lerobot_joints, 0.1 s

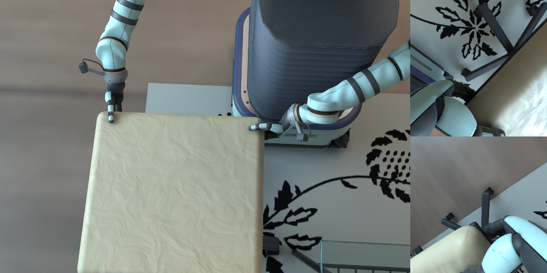R joints -14 32 11 74 -69 30 -101, 314 -524 441, 99 9 -10, -10 0 -100, 58, tips 13 6 105, 17 78 107, 4 74 105. L joints 28 9 -56 79 52 -44 146, 318 -147 450, 3 -99 -13, 0 -13 99, 58, tips 21 -9 105, 18 -80 105, 5 -79 106. Torso joints 80. Camera 845 -227 1807, -35 -3 -94, -6 100 -1
{"right_j1.pos": -14.0, "right_j2.pos": 32.2, "right_j3.pos": 11.4, "right_j4.pos": 73.7, "right_j5.pos": -68.9, "right_j6.pos": 29.8, "right_j7.pos": -101.5, "right_grip.pos": 72, "right_thumb_x.pos": 13.1, "right_thumb_y.pos": 5.8, "right_thumb_z.pos": 104.6, "right_index_x.pos": 17.5, "right_index_y.pos": 77.7, "right_index_z.pos": 106.7, "right_middle_x.pos": 4.0, "right_middle_y.pos": 74.5, "right_middle_z.pos": 105.5, "left_j1.pos": 27.7, "left_j2.pos": 8.5, "left_j3.pos": -55.6, "left_j4.pos": 78.6, "left_j5.pos": 51.8, "left_j6.pos": -44.1, "left_j7.pos": 145.6, "left_grip.pos": 72, "left_thumb_x.pos": 21.0, "left_thumb_y.pos": -8.9, "left_thumb_z.pos": 105.1, "left_index_x.pos": 17.5, "left_index_y.pos": -80.1, "left_index_z.pos": 104.6, "left_middle_x.pos": 4.7, "left_middle_y.pos": -79.3, "left_middle_z.pos": 105.9, "t1.pos": 80.0}

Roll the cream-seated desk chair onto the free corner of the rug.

{"right_j1.pos": -14.1, "right_j2.pos": 32.6, "right_j3.pos": 10.9, "right_j4.pos": 74.1, "right_j5.pos": -69.3, "right_j6.pos": 29.1, "right_j7.pos": -100.3, "right_grip.pos": 53, "right_thumb_x.pos": 16.1, "right_thumb_y.pos": 44.1, "right_thumb_z.pos": 94.7, "right_index_x.pos": 17.1, "right_index_y.pos": 62.5, "right_index_z.pos": 107.7, "right_middle_x.pos": 3.5, "right_middle_y.pos": 60.7, "right_middle_z.pos": 103.4, "left_j1.pos": 29.5, "left_j2.pos": 8.9, "left_j3.pos": -56.8, "left_j4.pos": 77.5, "left_j5.pos": 53.3, "left_j6.pos": -44.1, "left_j7.pos": 146.0, "left_grip.pos": 74, "left_thumb_x.pos": 20.0, "left_thumb_y.pos": -7.9, "left_thumb_z.pos": 105.0, "left_index_x.pos": 17.5, "left_index_y.pos": -82.1, "left_index_z.pos": 104.5, "left_middle_x.pos": 4.7, "left_middle_y.pos": -81.3, "left_middle_z.pos": 105.9, "t1.pos": 79.5}
